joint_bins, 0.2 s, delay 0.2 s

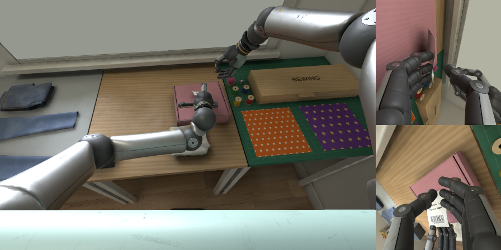R joints 99 20 -129 53 -33 37 -102, 758 -150 173, 19 42 -89, -36 -81 -46, 2, tips 0 -11 145, 23 9 147, 0 9 147, -23 10 147. L joints 45 9 -88 90 54 -67 -147, 642 -69 150, 89 -6 -45, 45 -2 89, 19, tips 0 19 145, 23 -18 147, 0 -18 147, -23 -18 146. Torso joints 750. Base. Head 0 57. Camera 126 -2 703, 54 0 -84, 0 -100 0

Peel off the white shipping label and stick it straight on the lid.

128 128 128 129 128 128 128 6 128 128 128 128 128 128 128 128 128 128 128 128 128 128 128 128 128 128 128 39 128 128 128 128 128 128 128 128 128 128 128 128 128 128 128 128 128 128
